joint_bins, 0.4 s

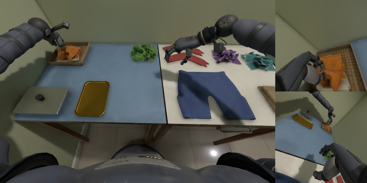R joints 96 55 -101 90 128 -52 -54, 559 -191 123, 4 13 -99, 26 96 14, 60, tips 15 9 124, 24 84 125, 7 84 126, -10 40 66, -21 39 59. L joints 81 48 -83 58 56 -55 48, 725 460 73, 7 2 -100, -88 -46 -7, 10, tips 15 -34 123, 23 -59 124, 6 -59 124, -10 -40 66, -21 -39 59. Torso joints 618. Base. Head 0 57. Camera 120 0 516, 54 0 -84, 0 -100 0

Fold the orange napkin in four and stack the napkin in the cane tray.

128 128 128 128 128 128 128 159 128 128 128 128 128 128 128 128 128 128 128 128 128 128 128 130 118 127 126 107 94 186 25 127 133 131 128 125 130 129 125 130 128 128 131 128 128 129 128 128 128 128 128 128
